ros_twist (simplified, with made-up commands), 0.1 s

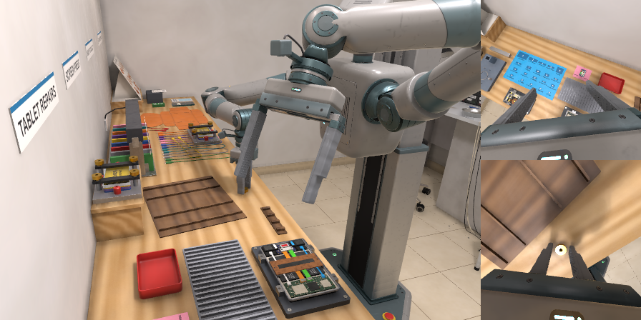R 429 -74 767, 0 0 -100, -71 -71 0, 42. L 576 540 1103, 41 25 -88, 52 -85 0, 128. Base. Camera 783 1025 1361, -27 -88 -39, -96 29 1

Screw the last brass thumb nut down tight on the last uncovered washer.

right_twist: {linear: {x: -0.004, y: 0.001, z: 0.001}, angular: {x: 0.00, y: 0.00, z: 0.00}}
right_gripper: {position: 0.020}
left_twist: {linear: {x: 0.000, y: 0.000, z: 0.000}, angular: {x: 0.00, y: 0.00, z: 0.00}}
left_gripper: {position: 0.128}
cmd_vel: {linear: {x: 0.000, y: 0.000}, angular: {z: 0.00}}
